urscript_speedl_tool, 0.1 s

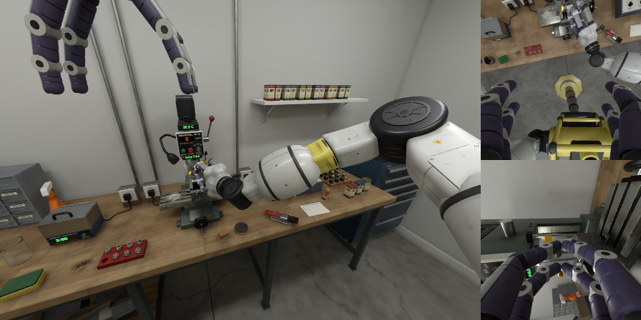R -195 398 740, -56 17 81, 10 99 -14, 0, tips 30 -9 234, 29 13 234, -29 11 234, -29 -11 234. L -224 -12 360, 0 100 0, 99 0 11, 202, tips 29 117 235, 29 -117 235, -29 -117 235, -29 117 235. Camera 682, 0 41 91, 100 0 0

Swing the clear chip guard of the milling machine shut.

speedl(in_tool([0.000, 0.000, 0.000, 0.00, 0.04, 0.01]), a=5) # right
rq_move(255) # right
set_thumb([0.000, 0.000, 0.000]) # right
set_index([0.000, 0.000, 0.000]) # right
set_middle([0.000, 0.000, 0.000]) # right
set_ring([0.000, 0.000, 0.000]) # right
speedl(in_tool([0.000, 0.000, 0.000, 0.00, 0.00, 0.00]), a=5) # left
rq_move(0) # left
set_thumb([0.000, 0.000, 0.000]) # left
set_index([0.000, 0.000, 0.000]) # left
set_middle([0.000, 0.000, 0.000]) # left
set_ring([0.000, 0.000, 0.000]) # left
